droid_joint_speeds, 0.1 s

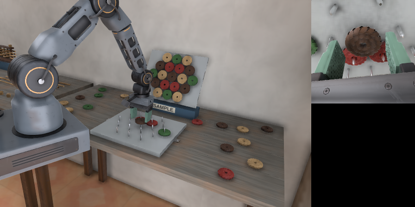R joints -3 40 111 0 28 -20, 481 24 71, 0 0 -100, -39 92 0, 62. Torso joints 556. Base. Camera -100 -742 524, 61 70 -37, 77 -64 6

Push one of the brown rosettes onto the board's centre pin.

[0.00, 0.00, 0.00, 0.00, 0.00, 0.00, 0.59, 0.000, 0.000, 0.000, 0.00]
